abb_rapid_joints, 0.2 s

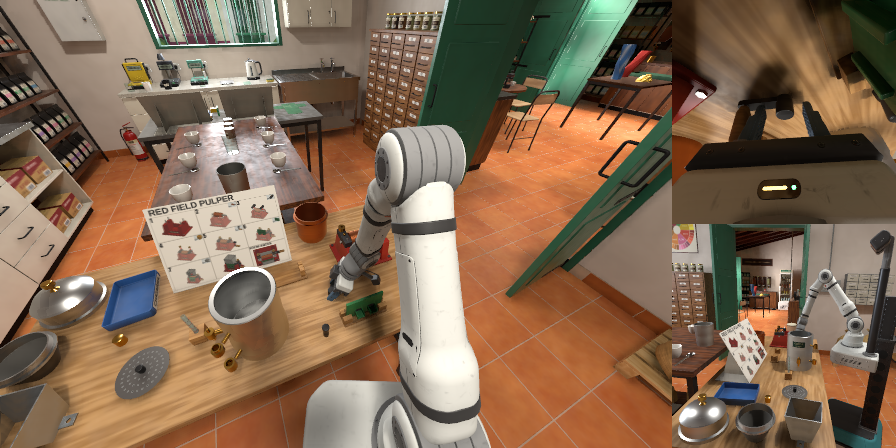R joints -12 31 131 70 25 -137, 447 175 27, 4 42 -91, -99 11 1, 52. Torso joints 480. Base. Camera 8 152 719, 75 2 -66, 2 -100 0
MoveAbsJ [-12.1,31.5,131.2,69.8,25.4,-137.5], vmax, fine, tool0;
g_MoveTo 52.3;
Set_torso [480.0];
Set_base [0.0,0.0,0.0];

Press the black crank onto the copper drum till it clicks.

MoveAbsJ [-12.4,31.9,131.2,70.9,25.2,-138.4], vmax, fine, tool0;
